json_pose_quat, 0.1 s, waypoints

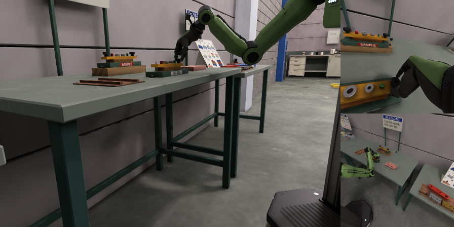R 574 -404 931, 30 9 -95, 28 -96 0, 22, tips 15 21 125, 15 73 125, 6 44 74, -10 40 66. Base. Camera 829 709 944, -18 -95 -24, -98 19 -2
{"arm": {"position": [0.574, -0.404, 0.931], "rotation": [0.024, -0.977, -0.138, -0.158], "gripper": 0.022, "thumb": [0.015, 0.021, 0.125], "index": [0.015, 0.073, 0.125], "middle": [0.006, 0.044, 0.074], "ring": [-0.010, 0.040, 0.066]}, "base": [0.000, 0.000, 0.000]}

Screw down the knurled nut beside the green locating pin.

{"arm": {"rotation": [0.025, -0.977, -0.144, -0.153], "gripper": 0.013, "thumb": [0.015, 0.028, 0.125], "index": [0.015, 0.068, 0.125]}, "base": [0.000, 0.000, 0.001]}
